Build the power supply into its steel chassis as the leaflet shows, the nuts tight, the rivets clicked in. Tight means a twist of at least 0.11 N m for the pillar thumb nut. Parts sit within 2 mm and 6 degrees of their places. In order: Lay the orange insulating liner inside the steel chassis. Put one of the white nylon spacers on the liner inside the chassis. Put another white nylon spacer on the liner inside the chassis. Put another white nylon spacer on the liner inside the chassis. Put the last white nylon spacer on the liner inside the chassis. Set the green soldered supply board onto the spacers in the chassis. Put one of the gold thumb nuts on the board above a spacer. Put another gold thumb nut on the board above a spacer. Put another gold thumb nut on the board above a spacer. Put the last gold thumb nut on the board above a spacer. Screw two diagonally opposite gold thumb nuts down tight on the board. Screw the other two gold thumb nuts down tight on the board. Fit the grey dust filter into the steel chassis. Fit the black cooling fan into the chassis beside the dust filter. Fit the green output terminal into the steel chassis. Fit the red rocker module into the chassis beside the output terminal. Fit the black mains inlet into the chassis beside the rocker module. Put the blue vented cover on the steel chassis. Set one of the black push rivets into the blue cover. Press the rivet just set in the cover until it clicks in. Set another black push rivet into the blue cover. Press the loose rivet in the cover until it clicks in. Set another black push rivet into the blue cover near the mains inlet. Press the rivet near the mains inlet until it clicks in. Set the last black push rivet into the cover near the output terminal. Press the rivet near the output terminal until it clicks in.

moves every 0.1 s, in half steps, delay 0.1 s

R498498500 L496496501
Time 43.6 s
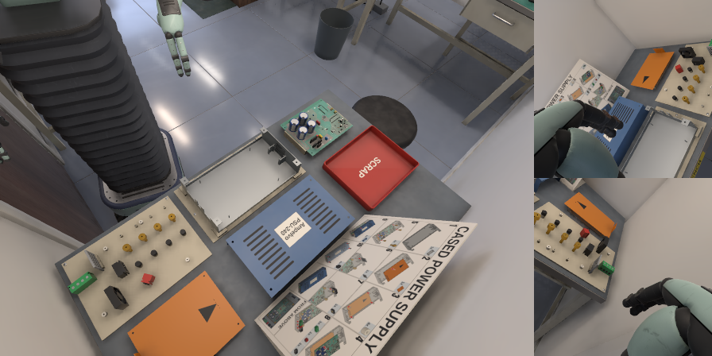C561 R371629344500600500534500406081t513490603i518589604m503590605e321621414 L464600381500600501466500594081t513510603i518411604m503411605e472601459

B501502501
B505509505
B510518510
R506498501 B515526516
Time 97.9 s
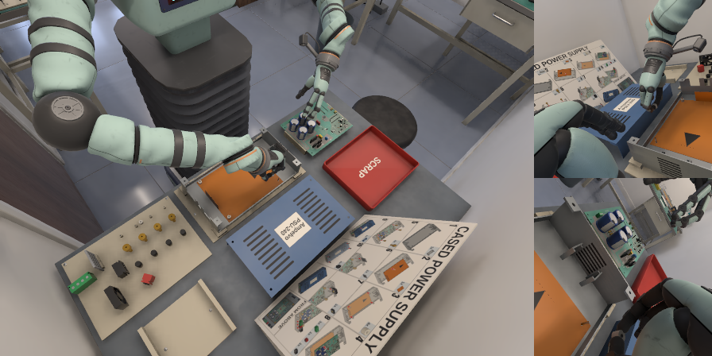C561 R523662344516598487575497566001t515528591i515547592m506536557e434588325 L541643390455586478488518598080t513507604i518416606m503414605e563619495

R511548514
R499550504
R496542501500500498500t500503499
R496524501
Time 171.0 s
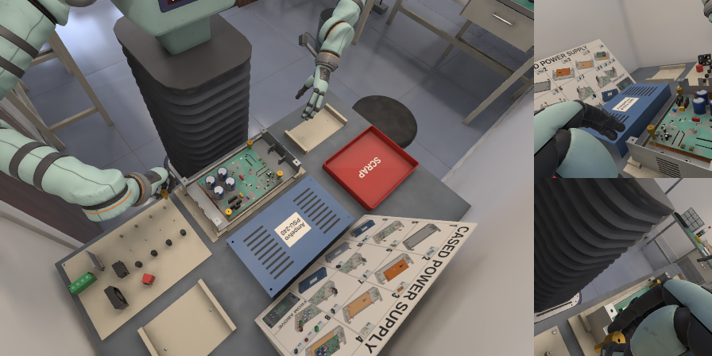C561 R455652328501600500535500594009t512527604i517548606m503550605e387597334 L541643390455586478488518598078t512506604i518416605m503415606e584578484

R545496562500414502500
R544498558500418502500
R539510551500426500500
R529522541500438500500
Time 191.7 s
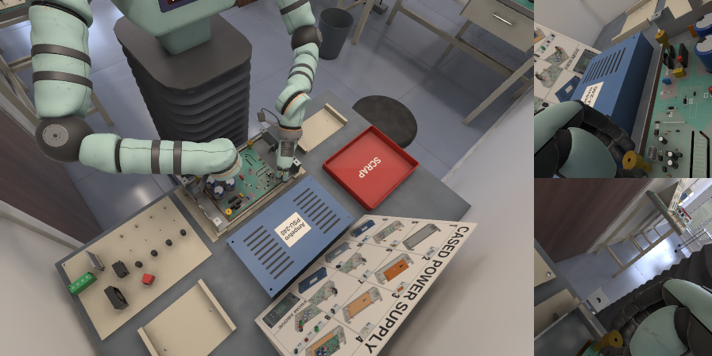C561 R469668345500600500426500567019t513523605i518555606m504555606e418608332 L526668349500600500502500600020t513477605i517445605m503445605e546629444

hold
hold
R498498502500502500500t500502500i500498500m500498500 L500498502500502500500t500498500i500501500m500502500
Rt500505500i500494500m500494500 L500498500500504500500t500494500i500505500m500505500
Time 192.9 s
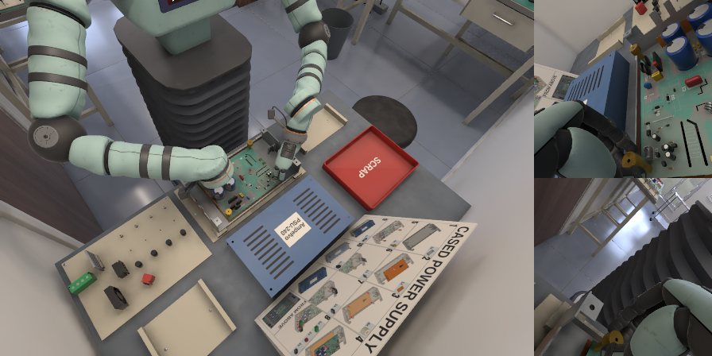C561 R469668346500600500466500594009t512527605i518548605m504549605e407611334 L527669349501600501549499587010t513473604i518450606m503453606e553621438

R499496504500616498500m500495498e409522537 L501496504500618500500i499510496
R499496504500612498500t503515495 L498496502500614502500i499511496m500505498
R501496504500590498500 L498496502500592502500t500487496
R500496502500566498500 L498496502500566500500
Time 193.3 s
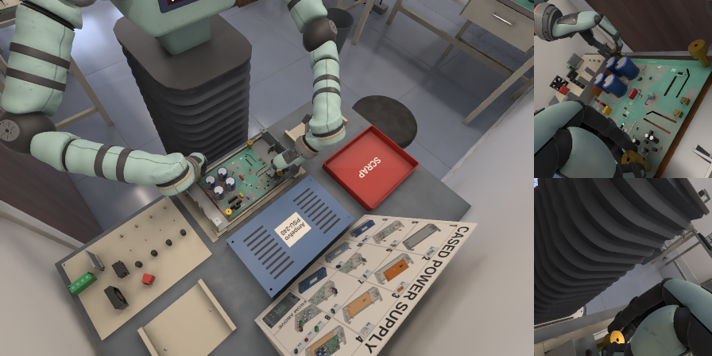C561 R469668346499600500542501591008t511528604i518548606m503549605e392614341 L527669349500600500596500529008t514472604i518450606m503452605e549612425

R501498504500554500500 L498496502500556498500
R501496504500552500500t503512496i499492497 L497498505500550498500
R500496502500538498500t503511497i500493497m501496498 L497496507502532498500e429444441
R500498502500516498500t504512496i500492497m501495498 L497496507
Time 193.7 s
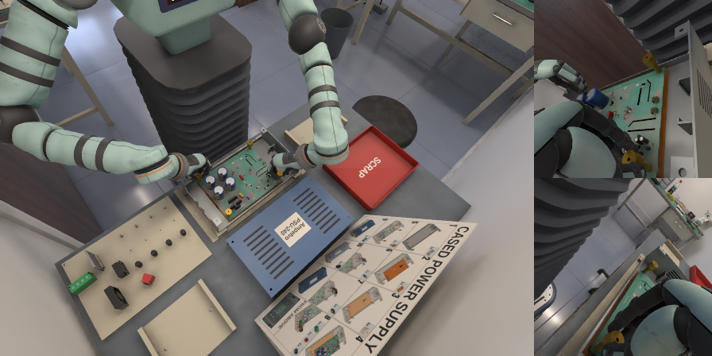C561 R469668346500600500580500560008t512528604i518549606m503549606e382615347 L527668349499600499598500482008t514472605i518451606m503453605e532599407

Rt503511497i500492497
R501496504 Lt500485495m501502499
Rt502509497i499493497m500496498 L499496506500500500500i499509497
Rt501505499i499497499m500498499 Lt500493498i500504498m500501499
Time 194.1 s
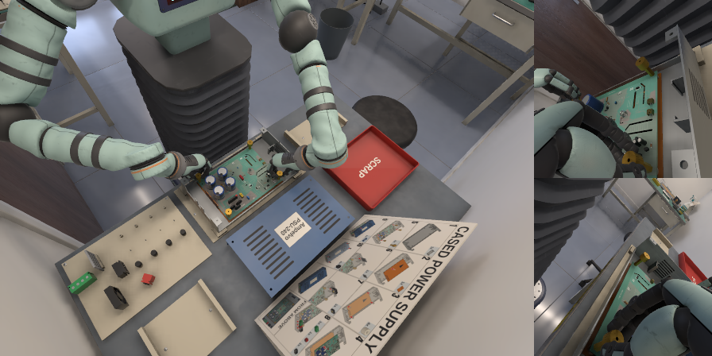C561 R469668346500600500582500557009t512527605i519548605m504549606e381615348 L527668349500600500598500479008t514472605i518451606m503453605e531598406

R498496502500498500500t500501500i500501500m500501500 L497496507500498500500t500501500i500500499m500501500e509508506
R498496502500486500500t500499500i500501500 L499496504500484500500i500499500m499500500e543530532
R498496502500466500500t500499500i500502500m500502500 L499494504500466500500t500502500i500498500m500499500
R501494504498452500500t500498500i500502500m500502500e534498477 L499494506500454500500t500502500i500498500m500497500
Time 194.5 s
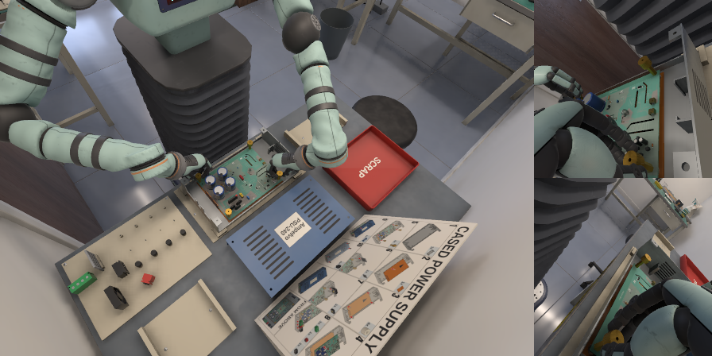C561 R469668346500600500580500560011t512527605i519550606m503551606e382615347 L527668349500600500599500484011t514474605i518449605m503452605e536601409

R500492502498450500500t500497500i500503500m500503500 L499494506498450500500t500503500i500497500m500496500
R500494502500446502500t500496500i500505500m500504500 L499494504498446502500t500503500i500496500m500492500
R500496502500422502500 L500494502500422502500t500501500i499497500m500494500
R500496502500396500500t501499500i499502500 L500496502500396500500m500496500
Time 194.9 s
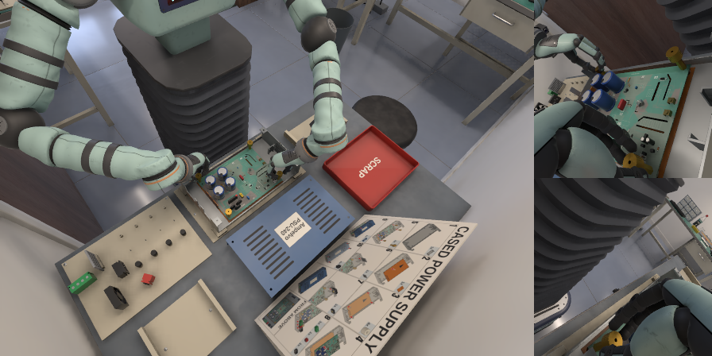C561 R469668346500600500544500590019t512523605i519554606m503555606e394613339 L527668349501600501596499530019t513477605i518446606m503446605e552612427

R500496502500384500500 L501496504498386500500e532540579
R500496502498384502500 L500496502498384500500
R500498500498384500500 L498498500498382502500t499500500
R500500500500390500500e576492491 L496500501496392501500e452556526
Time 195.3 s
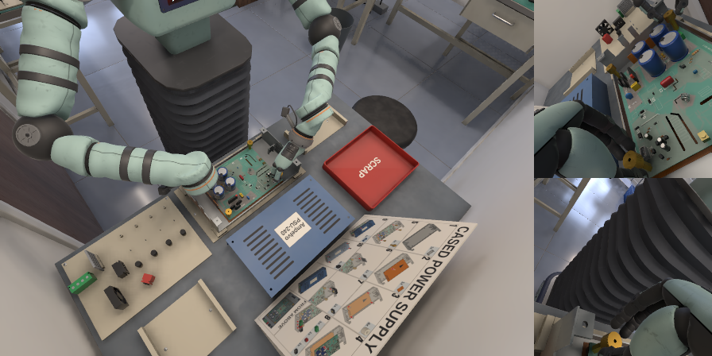C561 R469668346501600500460500592020t513523605i518555606m503556606e413609333 L527668350501600502539498592020t513477605i517445605m503444605e555621441

R500500500498432502500 L498498500498432498500
R500500500498478502500 L500498500500474498500
R498498502498496500500
hold
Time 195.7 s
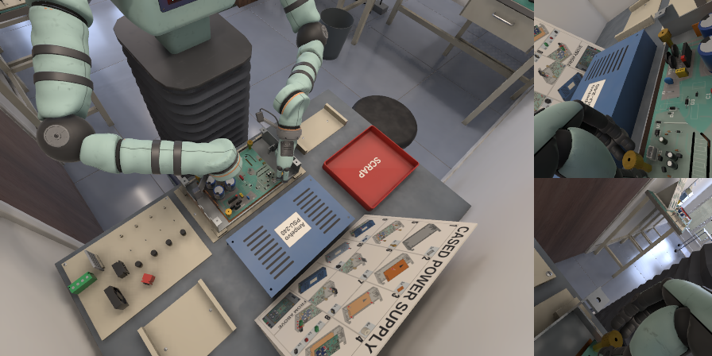C561 R469668345500600500426500568020t513523605i518555606m503556606e418609332 L526668350500600500498500600021t512477605i517445605m503444605e549626443

hold
R500498502500502500500t500504500i500496500m500496500 L500496502498506500500t500495500i500503500m500503500
Rt500507500i500494500m500494500 L500496502498508500500t500493500i500506500m500505500
R500498502500502500500i500494500m500494500 L500498500500506500500m500505500
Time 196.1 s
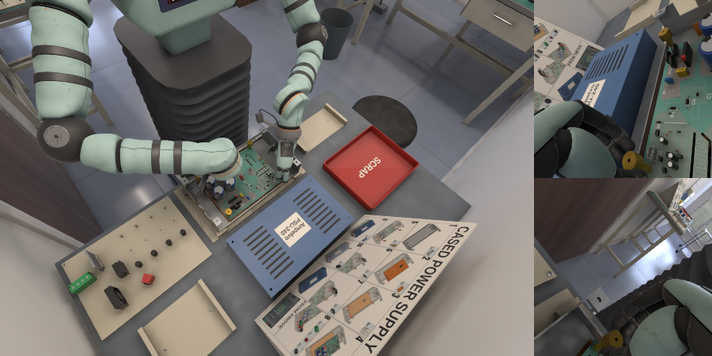C561 R469668345500600500426500568019t513523605i518555606m503555606e418609332 L527668349500600500500500600020t512477605i517445605m503444605e550626443

Ri500493499m500493499 L498498500500504500500t500494500i500506500m500506500
R498498502500502500500t500500499i500498499m500493499 Lt500499499i500501499m500506499
R498498502500510500500t500506498i500496499m500498499 L500498502500510500500m500506500
R500498502500548500500t500512496i499494498m500498498 L498498502500550500500t501494499i500504499m501501500
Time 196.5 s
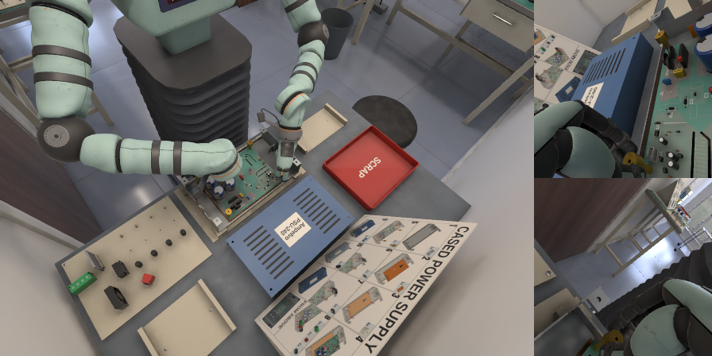C561 R469668346500600500428500569011t513526605i518550606m503549606e418609333 L526668349500600500504500600011t512474605i518449606m503451606e551625443

R500498502500590500500t501514496i499493498 L499500504502590500500t501488497i500508498m501501499
R499498504500612500500m500497498 L501498504500610500500t501484496i500510498m501503498e526450458
R499496504500616500500i499492498 L500498502500616500500t501482494i499511496m500505497
R499496504500616498500t502514496i499491497e409522537 L500498502500618500500
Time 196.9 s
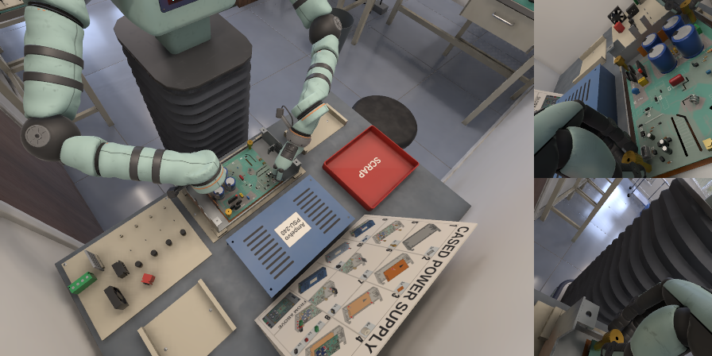C561 R469668346500600500477500597009t512528605i518549606m503549605e407611334 L527669349501600501557499582009t513472605i518450606m504451606e557617438

R499498504500612498500t502515495 L500496502500614502500
R501498504502588498500t503516495i500491496m501496499 L498496502498588502500
R501496504502560498500 L498498502500562500500
R501496504500548500500 L498498502502550498500
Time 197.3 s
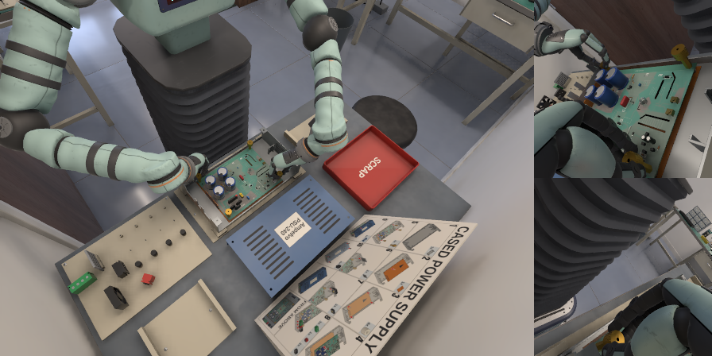C561 R469668346500600500554500584008t511528605i518549606m503549605e390614342 L527668349500600500599501516008t513472605i518451606m503452605e548608421

R501498504500546500500 L496498503502548500500
R501496504500542500500 L497498505500538500500e401438424
R501496504500526500500 L495498507500520498500e432458455
Rt504513496i498493498m500496498 Lt498484495i499512496
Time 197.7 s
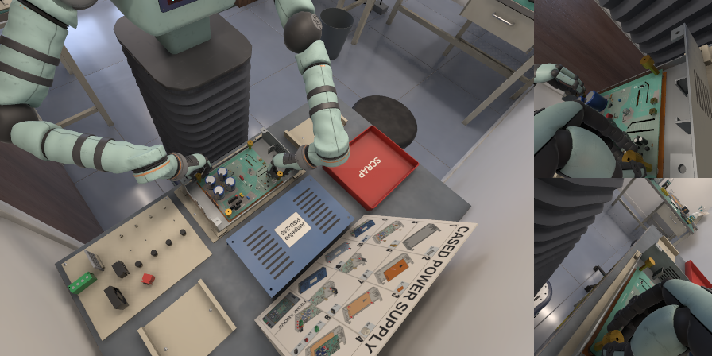C561 R469668346500600500580500560008t512528605i519548605m504549606e382615347 L527668349499600500598501482008t514471605i518450606m503452605e532598406

R501496504t504512496
Rt504511497i499494498m500497498
Rt503509498i500494498m500498499 L495498507t499488496i500509497m501503499
Rt501503499i500498499m500499500 Lt500496499i500503499m500501500e516512511
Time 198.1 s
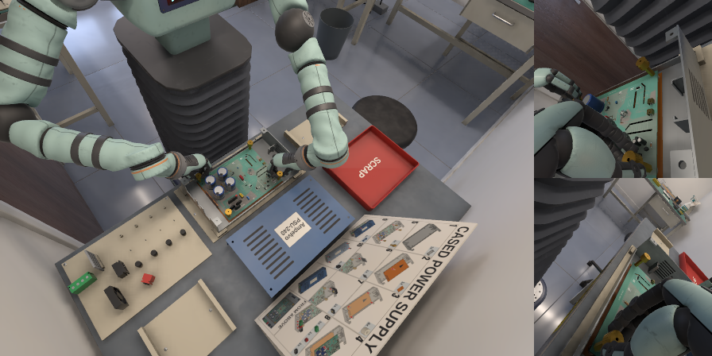C561 R469668346500600500582500557009t512528605i518549606m503549605e382615347 L527668349500600500598500480008t513471605i518450606m503452605e528596404

R498498502500496500500t499500500i500501500m500501500 L497498505502494500500t501500500i500499500m500499500e545528530
R500496502500476500500t500499500i500502500m500501500 L497496505500476500500t500501500i499498500e576546554
R501494504500456500500t500498500i500502500m500502500 L497496507500458500500t500501500i499498500m500498500
R501494504500450500500t500498500i500502500m500503500 L500494508500448500500t500502500i500498500m500497500
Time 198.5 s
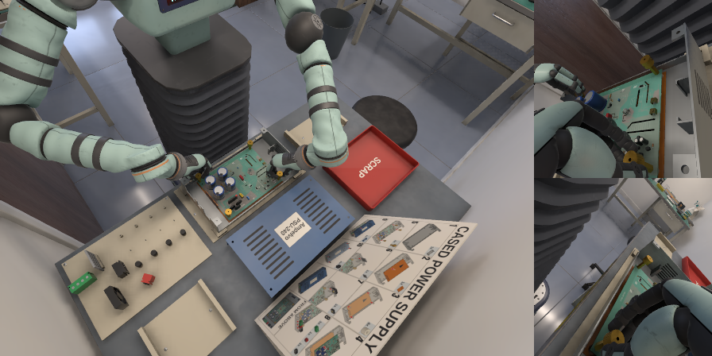C561 R469668346500600500578500563011t512527605i518551606m503550606e383615346 L527668349500600500599500488011t514474606i518449606m503451605e538601411

R498494502500448500500t500496500i500505500m500505500 L499494506500446502500t500505499i500495500m500494500
R498494500498430500500t500497499 L499494504500430502500
R500496502498404500500e579494466 L501496504500404500500t499502499i500498499
R502496502500388500500t501500500i499501500 L501498504498388500500t499500499
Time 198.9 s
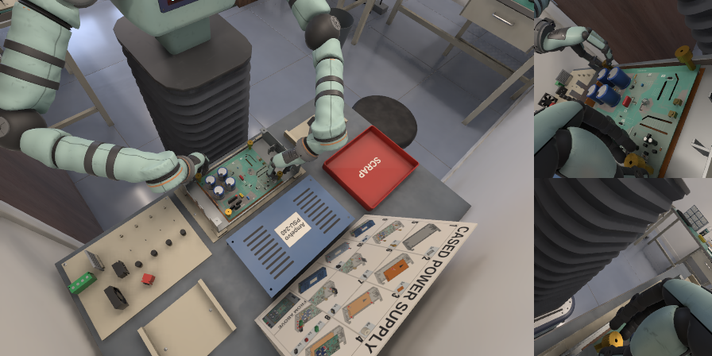C561 R469668346500600500542500591019t512523605i518555606m503555606e392613340 L527668349501600501595499532020t514478605i518445606m503446605e552609425

R502496502500384502500 L501498504498384500500e531522563
R500498500498382502500 L498498502498384502500t500499500
R500500500498382500500t500501500 L496500501498384502500t500499500
R500500500498414500500 L498500500498414500500
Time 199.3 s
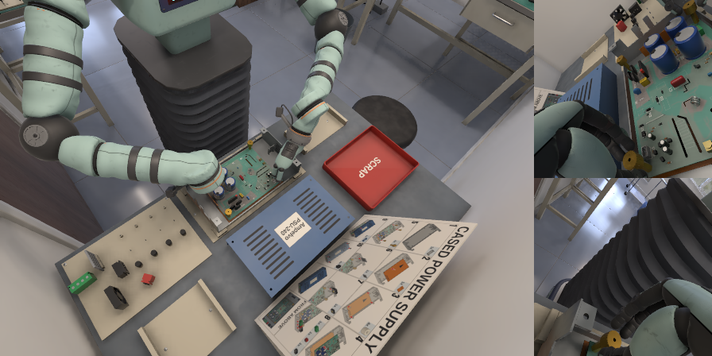C561 R469668346500600500448500585020t513523605i517556606m503556606e415609333 L527668350499600501526499597020t513477604i518445605m503445605e557618440

R498498500498462500500 L500498500498460498500
hold
hold
L500498502500500498500
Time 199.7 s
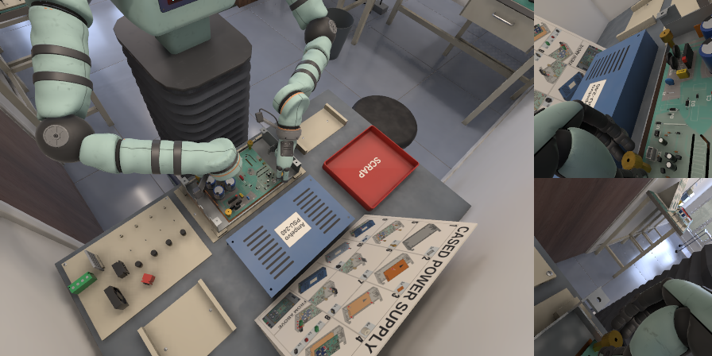C561 R469668346500600500426500567020t513523605i517556606m503556606e418608332 L526668349499600500497500600020t513477604i518445605m503445605e555621441

R500498502 L500498502
Rt500504500i500495500m500496500 L500498502t500497500i500502500m501503500
Rt500505500i500494500m500494500 L500498502500506500500t500495500i500504500m501504500
Rt500505500i500493500 L500498500500510500500m500504500
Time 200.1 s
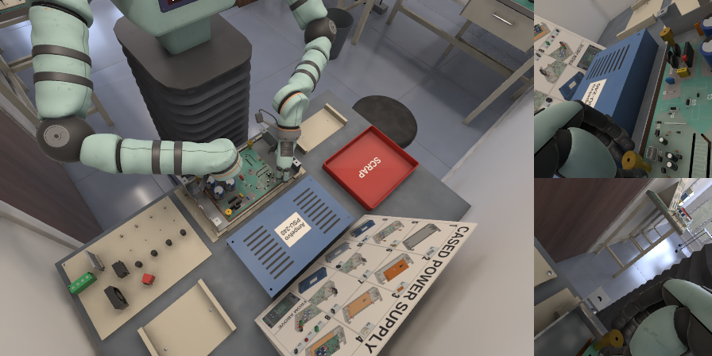C561 R469668345500600500426500568019t513524605i517555606m503555606e418608332 L526668349500600500497500600019t513477604i518445605m503445605e554621441

R500498502500502502500t500501500i500493500m500494500 Lt500496500i500504500m500504500
Ri500498499m500494499 L500496502500504500500t499500500i500504500m500505500
R500498502500502500500t500504499i500496499m500498499 Li500499500
R500498502500512498500t501511497i500493497m501498498 L500498502500512498500t500496499i500502500m500500499
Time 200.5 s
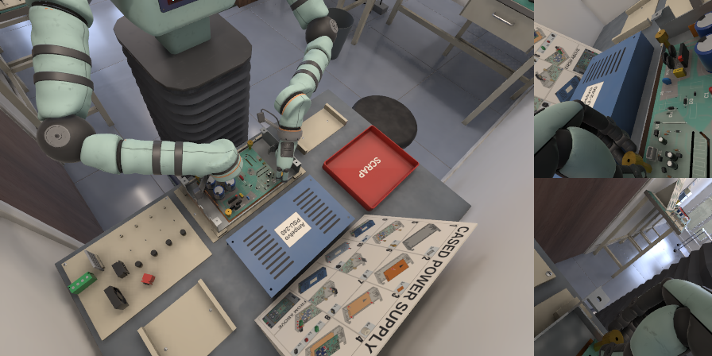C561 R469668346499600500427499568011t513526605i518550606m503549606e419608332 L527668349500600500503500600012t513474605i518448606m503450606e555620441

R498498502500554500500t501515495i500490496m501497497 L498500502500554498500t501490497i500505498m500501498
R499498504500594500500m501496498e442520514 L499500504502594500500t501489497i500506498e534448475
R499498504500612500500t501511497i499493498m500497499 L500496502500610500500t501492497i500504498m500502499
R499496504500616500500t502512496i498492497 L502496502500614500500t500492497i499504498m500503499
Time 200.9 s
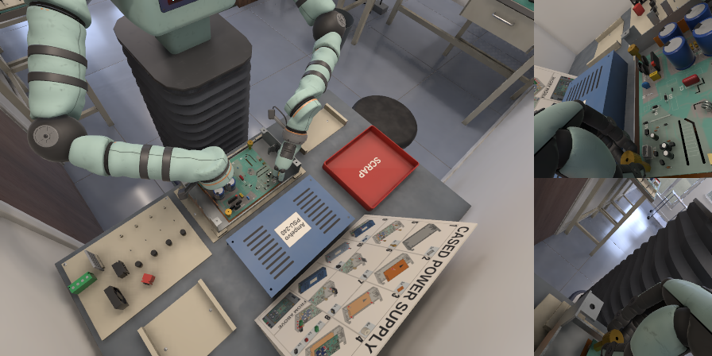C561 R469668346499600500459500591008t512528604i519549605m504549605e412610333 L527669349501600501540499591009t513471604i518450605m503450604e560614438

R499496504500616498500t503514496m500497499 L500496502500618502500t500490497i499505498
R499498504500608498500t503515495i499491496m500496498 L498496502500612502500t499490497i499507498m500503499
R500498502500582498500e438514535 L496494503498584502500t499489497i500509498m501504499
R500496502500554498500 L496496503500554502500
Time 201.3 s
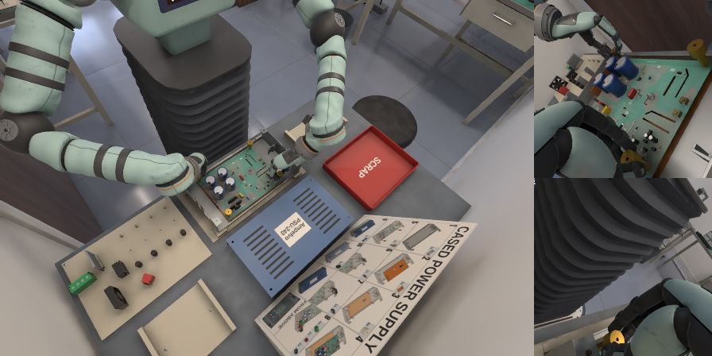C561 R469668346500600500542500591008t512528604i518549605m503549605e393613340 L527669349501600500596499529009t515471604i518449605m503450604e552608424

R501496504500542500500i499490497 L498496502500542500500t498488496i500507498
R501496504500540500500t503510497i499493498m501497499 L498496502500542498500m500503499
R501496504500540498500 L498498502502540498500
R501496504500534498500 L495498507502528500500e399450435
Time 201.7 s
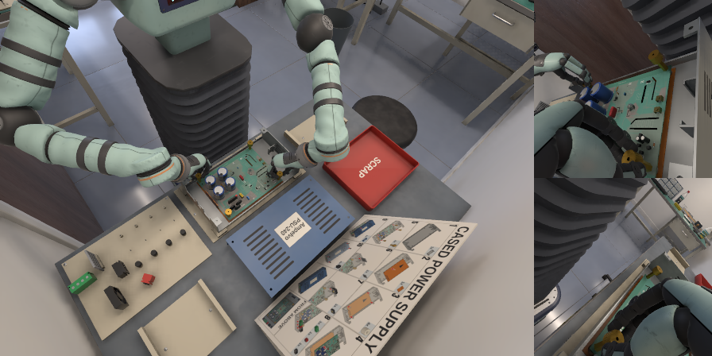C561 R469668346500600500573500569008t512528604i518549606m503549605e385615345 L527669349500600499600500492008t514471604i519450605m504451605e541603413

Rt503512496i499492497 Li499509497
R500498502500504500500t503514496i499491497m500496498 L495496507500504498500
Rt503511497i499493498m500497499
R501496504
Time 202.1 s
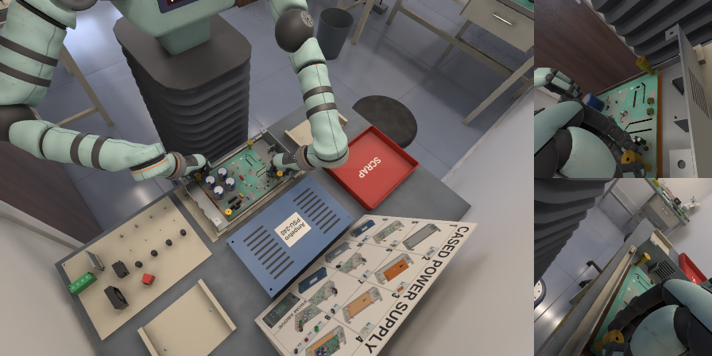C561 R469668346500600500582500557009t513528604i518549606m504549605e381615348 L527668349500600499598500480008t514471604i519450605m503451605e527595404

hold
Li499506498
hold
hold
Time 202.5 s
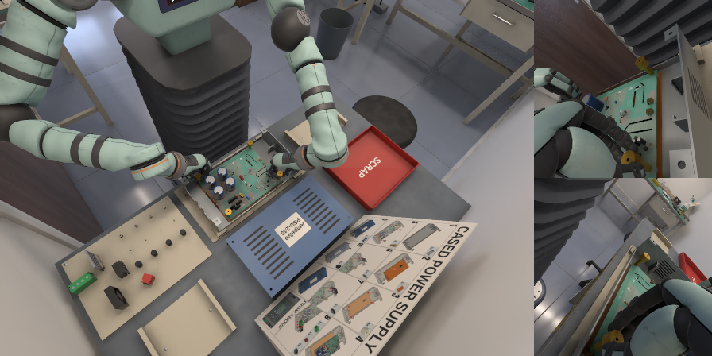C561 R469668346500600500582500557009t513527605i518549606m504549605e381615348 L527669349500600499598500480008t513471604i518450605m503451605e526595403

Rt503510497m500498499 L497496505t499489497i499505498e537520519
R498498502500494500500t501504499i500497499m500499500 L497496505502496500500t500496499i500502499m500501500e564534536
R500496502500476500500t500499500i500501500m500501500 L497496505500476500500t500501500i500501500m500499500e587544556
R500494502500458500500m500501500 L497494505500456500500t500501500i500499500
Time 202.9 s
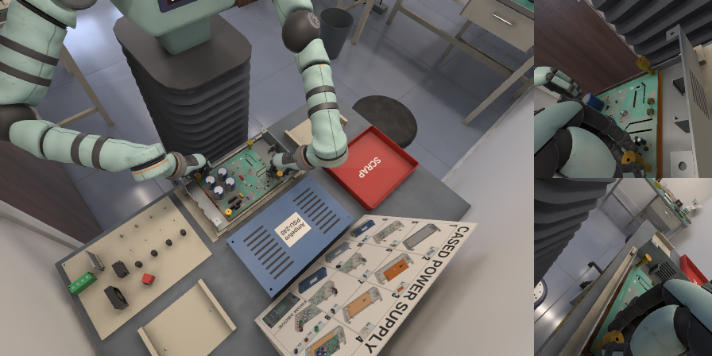C561 R469668346500600500577500563010t513526605i518550606m503549606e383615346 L527669349501600500599499487010t514472605i519449605m503451605e539601411

R498494502500450500500t500498500i500502500m500502500 L497492507500448502500t500502500i500498500m500498500
R498494502500448500500t500498500i500502500m500503500 L499492504498448502500i500497500m500497500
R498494502500430502500t500496500i500505500m500505500e559496470 L498494502498430500500t500502500i500497500m500496500
R500496502498404502500 L501496504500404500500t500502499m500497500
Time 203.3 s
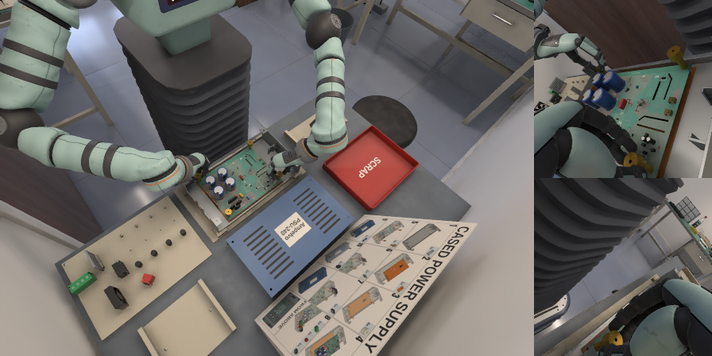C561 R469668346500600501542499591016t513524605i518552606m503553606e392613340 L527668349502600500595498532016t513475605i519447605m503448605e554607425

R502496502498390500500t500499500 L501496504498390502500
R502494502500386500500 L500496502498388502500t500501500m500499500e536512558
R500496500500388502500i500500499 L496498503498390502500m500499500
R500502500498388502500 L494500501498390500500i499499500m500499500
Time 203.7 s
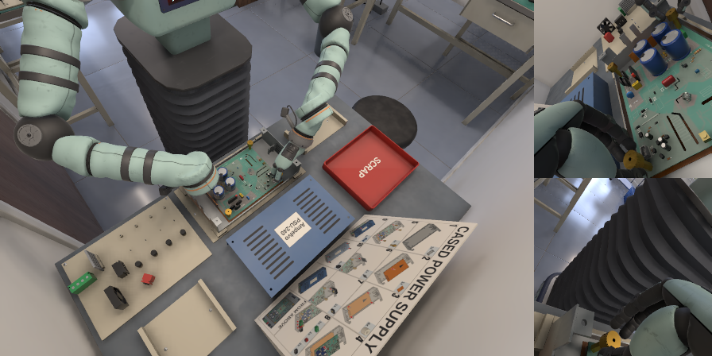C561 R469668346501600501470499595020t513522605i518556606m503555606e406611334 L527668350501600502549498587018t513477604i519446605m503446605e562609435

R500502500498410500500 L498500500498408500500
R498498500498454500500 L500498500498452500500
R498498502 L500498500498486498500
L500498500500498498500
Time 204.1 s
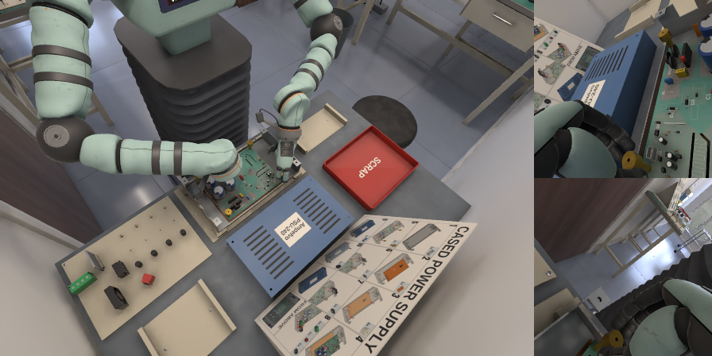C561 R469668345500600500426500567020t513523605i518555605m503555606e418608332 L526668349500600500498500600019t513477605i518445605m503445605e558618440

L500498502
hold
Rt499500499
Rt499503499i500499500m500497499 Lt499498500i500502500m500502500
Rt499505500i500496501m500494500 L500498502500504500500t499495500i500505500m500504500
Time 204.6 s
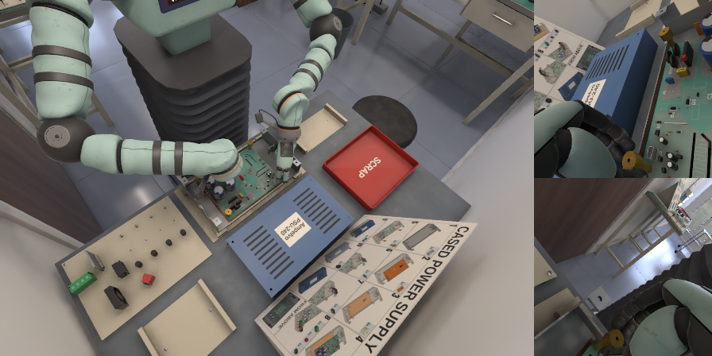C561 R469668345500600500426500568019t513524604i518555605m503555606e419608332 L527668349500600500498500600019t513477605i518445605m503445605e557618440

Rt500504500i500496500 L500498500500508500500m500504500
Rt500504500i500495500m500495500 L500498502500506500500t500495500i500505500m500505500
R499496504500502500500t500498500i500493500m500494500 L498496502500504500500t501500500i500501500m500505500
Ri500496500m500499499 L498496502m500505500
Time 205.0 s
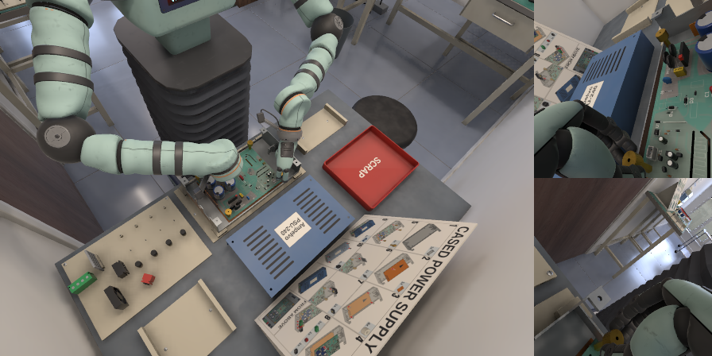C561 R469668346500600500427500568012t513526605i518551606m503550606e419608332 L527669349500600500502500600011t512473605i518448606m503450605e558617439

R500496502500508498500t500506499i500497499m500498499 L498498502500508500500t500496499i500503499m501500500
R500498502500544498500t501513496i499496497m500498498e475512509 L498498502500546500500t501490497i500506498m501501499
R500498502500586500500t501514496i499493497m500496498 L499498504500588500500i500506498e529448480
R499498504500606500500t501509497i499494497 L501498504500604500500t501490497i499506498m500503498
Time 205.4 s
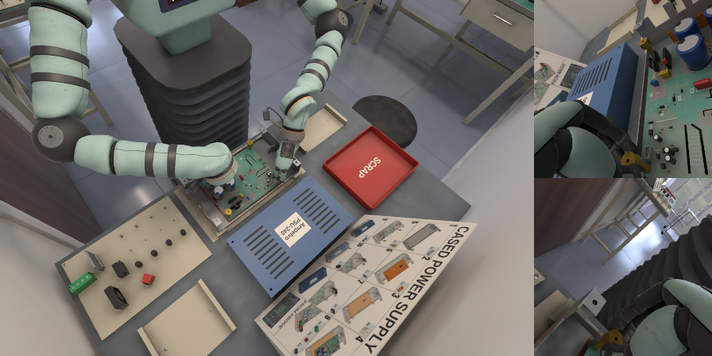C561 R469668346500600500445500584009t512527604i518550605m503549605e416609333 L526669349501600501527499596010t513472604i518450605m504450606e560614438

R497496505500608500500t501508498 L502496502500606500500t501489497i499507498m500504498
R499496504500610500500t501509498i499493498 L500496502500608500500t500488496m500504498
R501498504500612500500t502512497i500493498e412518538 L500496502500614502500t499487496i499509497m500504498
R498496502500592498500t502513496m501497499 L498496502498596502500
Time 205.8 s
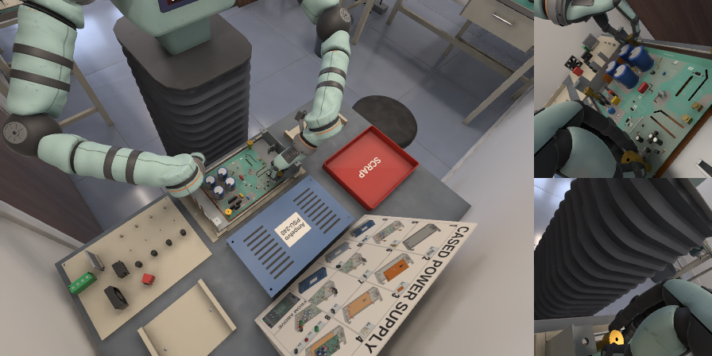C561 R469668346499600500526501597009t512527604i518549605m503548605e399613337 L527669349501600501589499546008t514471604i518450605m503451605e559607429

R498496502500562498500 L496496503498564500500
R501498504500544500500t503513496i499493497m501496498 L498496502500546498500
R501496504500540500500m500495498 L498498502502540498500
R501496504500538498500 L498498502502540498500
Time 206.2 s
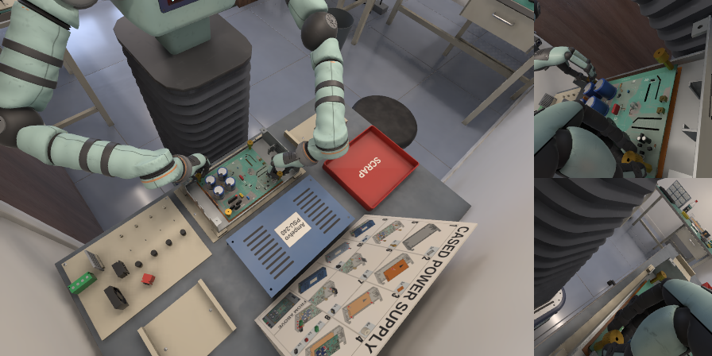C561 R469668346499600500567500574008t511528604i518549605m504548605e387614344 L527669349500600499600500500008t514471604i517450605m503451604e546604416

R501498504500538498500 L497498505500534498500e394458430
R501496504500526500500 L495496507500520500500t497487495i500509497m501503499e410462449
Li500512496
L499498504502502498500t496486495i500508497
